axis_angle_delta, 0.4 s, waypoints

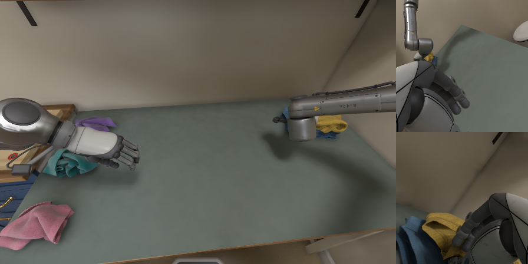R 682 -459 854, 43 -37 -83, 62 -55 56, 16, tips 16 34 134, 25 65 136, 6 67 135, -11 65 132. L 398 216 932, 17 -15 -97, 0 99 -15, 35, tips 14 -25 134, 25 -76 136, 6 -76 136, -11 -77 132. Base. Head 0 46. Camera 135 0 1342, 69 0 -72, 0 -100 0

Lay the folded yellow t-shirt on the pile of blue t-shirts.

right position: 0.0 0.0 -0.3; gripper: 0.0; thumb: 0.1 1.4 -0.3; index: -0.1 -1.0 -0.2; middle: 0.0 -0.6 -0.1; ring: 0.0 -0.7 0.0
left position: 0.0 0.0 0.0; gripper: 3.5; thumb: 0.0 -0.1 0.0; index: 0.0 0.0 0.0; middle: 0.0 0.1 0.0; ring: -0.1 0.0 0.0
base: 0.0 0.0 0.0
